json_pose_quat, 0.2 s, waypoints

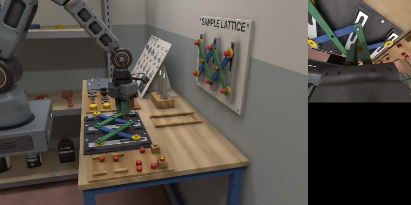R 440 -47 89, 0 0 -100, 58 -82 0, 15. Base. Camera 298 -921 440, 26 90 -34, 96 -28 0
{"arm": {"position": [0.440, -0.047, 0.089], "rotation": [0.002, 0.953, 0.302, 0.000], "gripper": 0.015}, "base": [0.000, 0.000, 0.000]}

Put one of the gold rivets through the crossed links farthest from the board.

{"arm": {"position": [0.424, -0.002, 0.086], "rotation": [-0.002, 0.958, 0.286, 0.002], "gripper": 0.000}}
